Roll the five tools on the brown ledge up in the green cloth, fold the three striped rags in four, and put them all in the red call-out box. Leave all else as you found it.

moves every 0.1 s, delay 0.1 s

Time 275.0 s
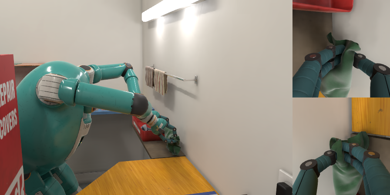C511 R538622604575564514437577489000t500492646i512504646m488507646e491560526 L530622648573567513566426512003t500519644i512500645m488498646e468540698

R501500500500500497500 Le492512507
R500501499500500499500
hold
L500499500
hold
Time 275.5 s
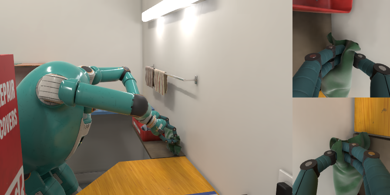C511 R539622604578561514440579489000t500492646i512504646m488507646e491561526 L530622648574567513566425511003t500519644i512500645m488498646e464546701

hold
hold
hold
hold
hold
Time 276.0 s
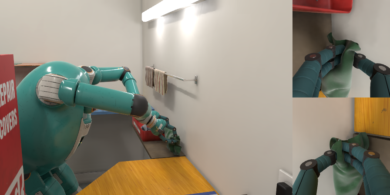C511 R539622604578561514440579489000t500492646i512504646m488507646e491561526 L530622648574567513566425511003t500519644i512500645m488498646e464546701

hold
hold
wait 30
L500500500499500501500
R500501500 L500501500
R500501500500500501500 L501501500500500502500
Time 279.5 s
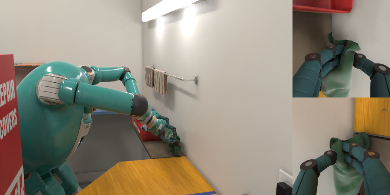C511 R539622604578561514440579489000t500492646i512504646m488507646e491561526 L530622648573567513566426512003t500519644i512500645m488498646e464546701

R500502500 L501502500500500502500
R501501500499500501500 L501501500499500502500
R500502500499500501500 L500502500499500502500
R500501500500501501500 L500501500500500502500
R500502499500501501500 L500502500500500502500
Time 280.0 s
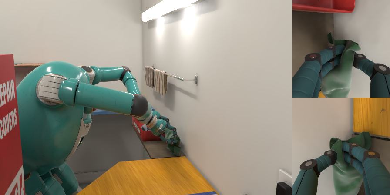C511 R539623605576563514438578489000t500492646i512504646m488507646e491561527 L531623648571570512569428513003t500519644i512500645m488498646e464545701

R500502499500500501500 L500502500500500502500
R500503500500500501500 L500502500499500502500
R500503500500500501500 L500502500499500502500
R499502500499500501500 L500502500500500502500
R500502500499500501500 L500502500500500502500
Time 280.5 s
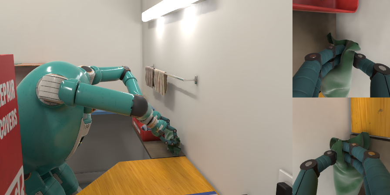C511 R539624604575564513437576489000t500492646i512504646m488507646e491562527 L531624648568572511571431513003t500519644i512500645m488498646e465545701

R500502500500500501500 L500502500500500503500
R500503500500500502500 L501502500
R500503500 L500503500499500502500
R499502500500500501500 L500503500499500502500
R499502500 L500502500499500502500
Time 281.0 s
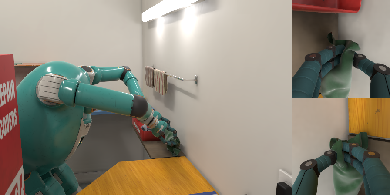C511 R539626604574566513435575488000t500492646i512504646m488507646e491562527 L531626648565575511574434513003t500519644i512500645m488498646e465545700

R499503500500500501500 L499502499500500502500
R498503499 L498503500
R497503499500500501500 L497504499500500501500
R496503499 L495504499
R494503499499500501500 L494503499
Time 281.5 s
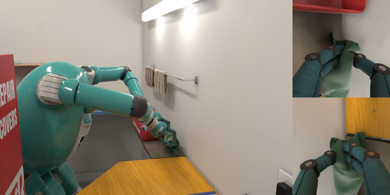C511 R538627604572568513433574488000t500492646i512504646m488507646e490563527 L530627648563577511576436513003t500519644i512500645m488498646e466545700

R493503499 L494503499500500501500
R493503499500500501500 L493503499
R494504499 L493504499499500501500
R495503499500500501500 L494503499499500501500
R494503499 L495503499500500501500
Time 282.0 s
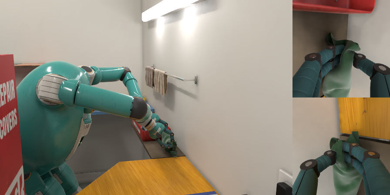C511 R534629604571569512432572488000t500492646i512504646m488507646e490564526 L526629647561578510577438514003t500519644i512500645m488498646e465546700

R495503499500500501500 L495503499500500502500
R497502499
L499500500
hold
hold
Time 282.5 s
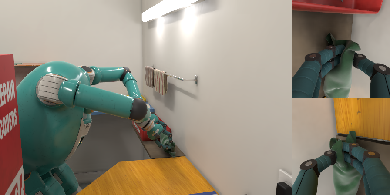C511 R532630603570570513431571488000t500492646i512504646m488507646e490565526 L524630647560580510578439514003t500519644i512500645m488498646e465547700

hold
R498501500499500501500 L498501499
R496502499499500502500 L496502499500500502500
R495502499500500502500 L495502499e502497498
R495503499500500503500 L495502499499500502500
R495503499 L495502499499500502500
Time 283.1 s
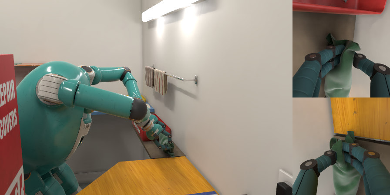C511 R531631603569572512430570487000t500492646i512504646m488507646e490565526 L523631647558581510579441514003t500519644i512500645m488498646e465546700

R496503499499500502500 L495503500500499503500
R496502499499500502500 L496502499
R496501500500500502500 L496502499499500502500
R496502500500500502500 L496502499499500502500
R496502500500500502500e501497501 L496502500500500502500
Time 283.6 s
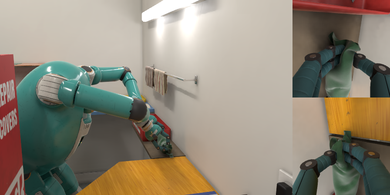C511 R528633602565575511426566487000t500492646i512504646m488507646e490565526 L520633646555583509582445515003t500519644i512500645m488498646e465546700

R496502499500500502500 L497502499500500502500
R497501499499500503500 L497501500499500502500
R497502499 L497501499499500503500
R497502500500500502500 L497502500
R496502500500500502500 L498502499500500502500
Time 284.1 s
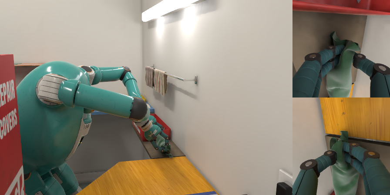C511 R527633602563577511424564486000t500492646i512504646m488507646e490564526 L518634646551585509584448516003t500519644i512500645m488498646e465546700

R497501499500500502500 L497502499500500502500
R497502500499500502500 L497501499500500502500
R498502500499500503500 L497502500499500503500
R498501500 L498502500
R498501499500500502500 L498501500500500502500
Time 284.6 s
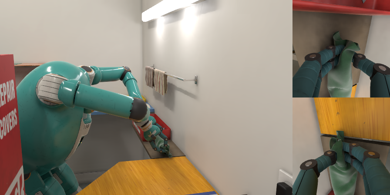C511 R525635602559580510421560486000t500492646i512504646m488507646e490565526 L517635646547588508586452516003t500519644i512500645m488498646e465546700

R497502499500500502500 L497501499500500502500
R498501500500501502500 L498501499499500502500
R498501500500501502500 L498502500499500502500
R498502500499500502500 L498502500500500503500
R499502499499500503500 Lt500496499
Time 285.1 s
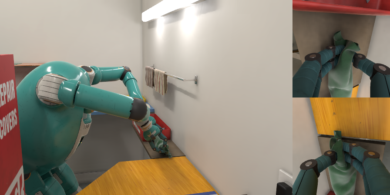C511 R523636602556582510419557486000t500492646i512504646m488507646e490565526 L516636646544589507588455516003t500519644i512500645m488498646e465545700

R499501499 L499501500500500502500t500495499i500503499m500504499
R499500500500500502500 L499501500499500502500t500494499
R499501500 L499501500499500502500t500494498i500504498m500505498
R499501500500500501500 Lt500493498i500506498m500506497
R499501499500500501500 L499500500500500501500t500492497i500507497m500507497
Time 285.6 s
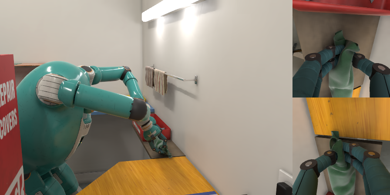C511 R523636602553584509417554486000t500492645i512504646m488507646e490565526 L515636645541591507590459516002t500518645i512499646m488498646e466545700

R500500500 Lt500491497
L500500500t500490496i500508496m500508496
Lt500489496m500509496
Lt500488496i500509496
Lt500487495i500510495m500510495
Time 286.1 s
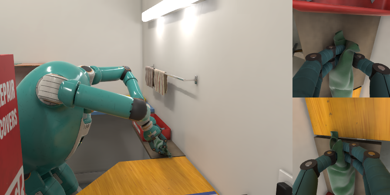C511 R523636602552585509416553486000t500492645i512504646m488507646e490565525 L515636645540591507590459516002t500518645i512500646m488498646e466545700

Lt500486495
Lt500486494i500511494m500511494
Lt500485494i500512494m500512494
Lt500484493
Lt500483493i500513493m500513493
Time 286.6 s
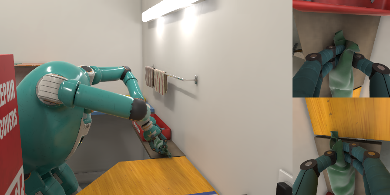C511 R523636602552585509416553486000t500492645i512504646m488507646e490565525 L515636645540591507590459516001t500517645i512500646m488499646e466545700

Li500514493m500514493
Lt500482492
Lt500481491i500515492m500515492
Lt500480491i500516492
Lt500479490i500517491m500516491
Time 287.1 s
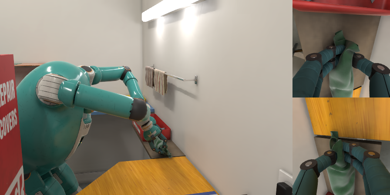C511 R523636602552585509416553486000t500492645i512504646m488507646e490565525 L515636645540591507590459516001t500517645i512500646m488499646e466545700

hold
hold
hold
hold
hold
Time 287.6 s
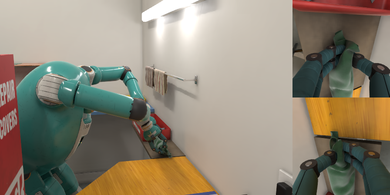C511 R523636602552585509416553486000t500492645i512504646m488507646e490565525 L515636645540591507590459516000t500517645i512500646m488499646e466545700

hold
hold
hold
hold
hold
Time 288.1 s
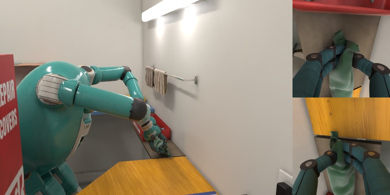C511 R523636602552585509416553486000t500492645i512504646m488507646e490565525 L515636645540591507590459516000t500517645i512500646m488499646e466545700

hold
hold
hold
hold
hold
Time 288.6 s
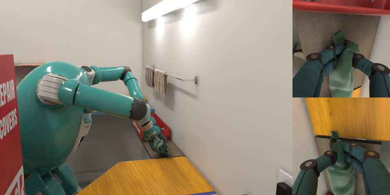C511 R523636602552585509416553486000t500492645i512504646m488507646e490565525 L515636645540591507590459516000t500517645i512500646m488499646e466545700

hold
hold
hold
hold
hold
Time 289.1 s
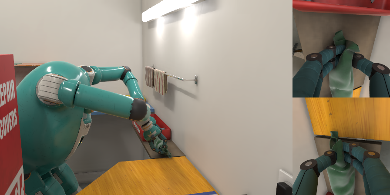C511 R523636602552585509416553486000t500492645i512504646m488507646e490565525 L515636645540591507590459516000t500517645i512500646m488499646e466545700

R500500500499500502500 L500500500500500502500
R501500500499500505500 L501500500499500504500
R501501500499500508500 L502501500499500506500
R502501500498500510500 L502501500499500507500
R502501500498499511500 L502502500498500509500e506494495
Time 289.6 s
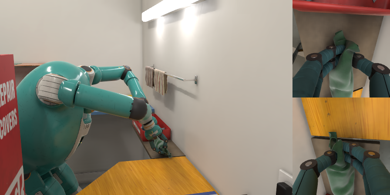C511 R523637601545589508412545485000t500492645i512504646m488507646e490564526 L515637645534594506592466517000t500517645i512500646m488499646e466544699

R502501500498499512500 L502502500498500510500
R502502500497500513500 L502501500498500511500
R503501501497500513500 L502501501498500511500t500479490
R503501501498500513500 L503502501499500510500i500517490
R503501501498500513500 L503502500499500509500
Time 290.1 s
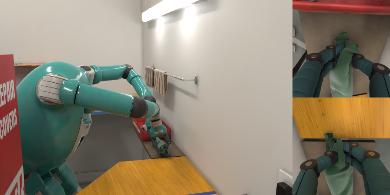C511 R524638602523597503404523483000t500492645i512504646m488507646e490564530 L516637646516599503597484517000t500517644i512500646m488499646e469542697

R503502501498500512500 L503503500498500509500
R504501501498500512500 L503504501498500509500
R504501501497500513500 L503505501499500508500m500517491
R504502501497500513500 L502505501499500508500
R504502501498500511500 L502506501499500509500
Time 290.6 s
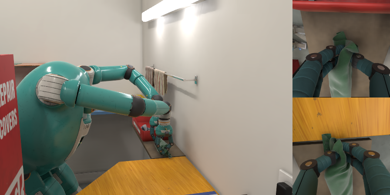C511 R525638602498600499402498482000t500493645i512505646m488507646e488564539 L518637646501600500598499517000t500516644i512500646m488499646e473543694

R504501501498500510500 L501506501499500508500
R504501500498500508500 L500506500499500506500
R502501500499500505500 L499506500499500505500
hold
R501500500500500501500
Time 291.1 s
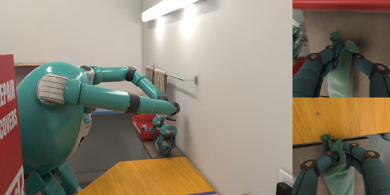C511 R526639602483599497403483482000t500493645i512505646m488507646e482564554 L518638646490599497598510517000t500516644i512499646m488499646e475545691

hold
R500501500
hold
hold
R500500500
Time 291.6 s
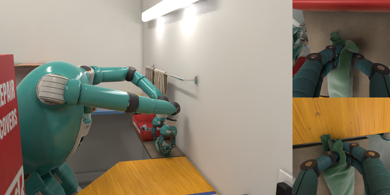C511 R526639602482598497403482482000t500493645i512505646m488507646e481564556 L518638645490599497598511517000t500516644i512499646m488499646e475545691

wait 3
Rt500518490i500488493m500487493 L500502501t500484493i500512493m500511493
Rt500498498i500506499m500505499 L500502501501500500500t500499499i500492499m500492499
R500500500500500499500t500478500i500523500m500523500 Lt500515502i500472501m500472501
Rt500474501i500529501m500522501 Lt500521502i500467501
R500500500500500499500t500474501m500523501 L499500500500500499500t500522502i500472500m500477501
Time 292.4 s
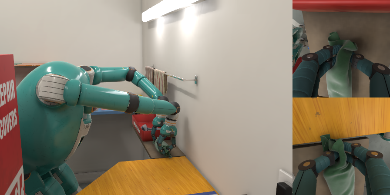C511 R526639602483599497403483482008t500488644i512511646m488513646e482564555 L518639646490599498598510517011t500519644i512490646m488490646e475545690

R499500500500500498500t500487500i500513500m500513500 Lt500511500i500486499m500485499
R500499500m500507500 L500499501500500499500t500503499i500495499
R500499500500500499500 Lt500499500i500499500m500496500
R500499501500500499500 L500500500501500499500
R500500500501500499500 L500500500
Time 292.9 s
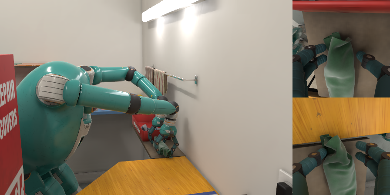C511 R526638602486599497403485482055t500463646i512535647m488535647e483564552 L518638646491600498598509517056t500538645i512464646m488465646e475545691

R500500499501500499500 L500500500500500499500
R500500499500500498500
L500499500500500499500
R500499500500500499500
R500499500501501499500 L500499500500500499500
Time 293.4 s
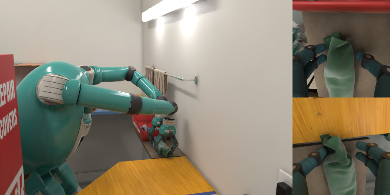C511 R526638602488599497402488482055t500463646i512535647m488536647e485564549 L518638646493600499598507517056t500537646i512464647m488465647e475545691

R500499500501500499500 L500500500500500499500
R499500500500500499500
R499500500500500499500
R500500500500500499500 L500500500500500499500
hold
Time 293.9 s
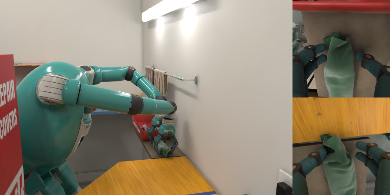C511 R526638602491600498402490483055t500463646i512535647m488536647e486564546 L518638646494600499598506517056t500537646i512464647m488465647e474545692

hold
R500497500500500499500t500496500i500504500m500504500 L499498500501500499500t500504500i500496500m500496500e500495500
R500494500501500497500t500488500i500513500m500512500 L499494500501500498500t500512500i500488500m500487500e499492501
R500491499501500496500 L499491500501500496500
R499489498501500495500t500492500 L499489499501500494500
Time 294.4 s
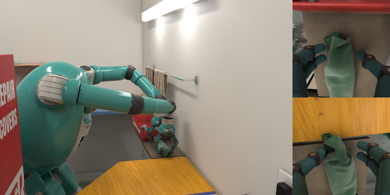C511 R526637602493600499402493482064t500459646i512540647m488540647e487563544 L518637646497600500598503517064t500541646i512460647m488460647e474543692

R498486497501500494500 L498486500501500494500
R498485496501500494500 L498484501501500493500
R498484495501500494500m500501500 L498483502501500493500
R498484494501500494500 L497484502501500493500
R497483492502500494500 L496484504502500493500
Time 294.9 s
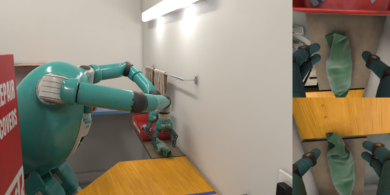C511 R525629600504600500402504482079t500451646i512548647m488547647e490559534 L517629646509600501598491517079t500549646i512453647m488452647e470538696

R495483490502500495500 L495483506502500494500
R494484489501500495500 L495484507501500494500
R494486490500500495500 L495486507501500495500
R496489492500500496500 L496489506501500496500
R497492493 L498492505500500497500
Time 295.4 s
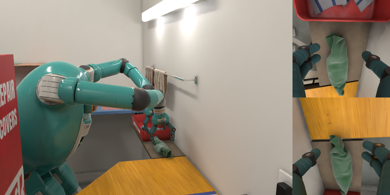C511 R523621596514599503403515483079t500451646i512548647m488547647e493554523 L515621649520598504596480517079t500549646i512453647m488452647e463533701

R498496496500500499500 L499496503
hold
hold
hold
L499497504
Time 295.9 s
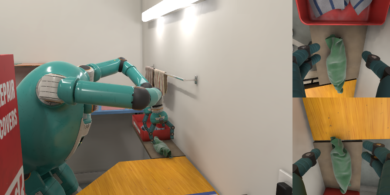C511 R522618593518598503403518483079t500451646i512548647m488548647e493552520 L514618651523597504596476517079t500549646i512453647m488452647e460532703

L497494510
L495491516
L494490520500500499500
L494490524
L493491527
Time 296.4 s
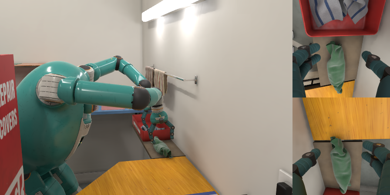C511 R522618594518598503403518483079t500451646i512548647m488548647e493552521 L512614658524597504595475517079t500549646i512453647m488452647e454529706

L494493529
L495496529
L495498529
L495498530
L495498530
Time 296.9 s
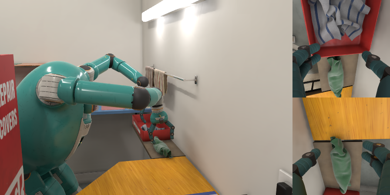C511 R522618594518598503403518483079t500451646i512548647m488548647e493552521 L509611674524597504595475517079t500549646i512453647m488452647e441526712

L496498530
L496499531
L496500531
L496500529
L498499525
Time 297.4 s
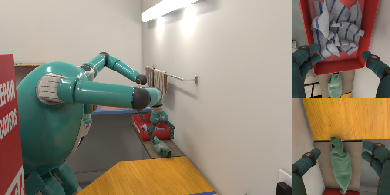C511 R522618594518598503403518483079t500451646i512548647m488548647e493552521 L507611689524597504595475517079t500549646i512453647m488452647e431524714

L498499520
L499500514
L500500508
L500500503
hold
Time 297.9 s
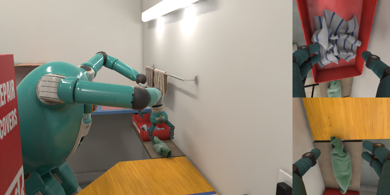C511 R522618594518598503403518483079t500451646i512548647m488548647e493552521 L506610699524597504596476517079t500549646i512453647m488452647e427523714

hold
L497502510
L495504521
L494505525
L494504525
L494504525
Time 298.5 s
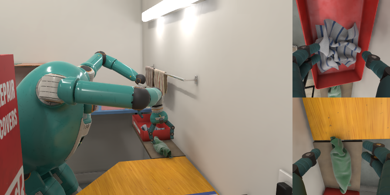C511 R522618594518598503403518483079t500451646i512548647m488548647e493552521 L504612706524597504596476517079t500549646i512453647m488452647e425522714

L494504525
L494505525
L494504523
L497502514
L499500505
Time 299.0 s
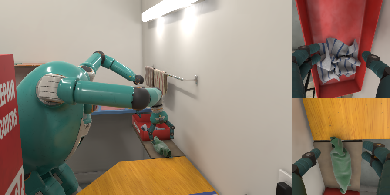C511 R522618594518598503403518483079t500451646i512548647m488548647e493552521 L501614719524597504596476517079t500549646i512453647m488452647e422521715

hold
hold
L501501499499497500500t500495500i500504500m500504500
L502501499498493500500t500487500i500512500m500511500
L503502499498490499500i500512500m500511500
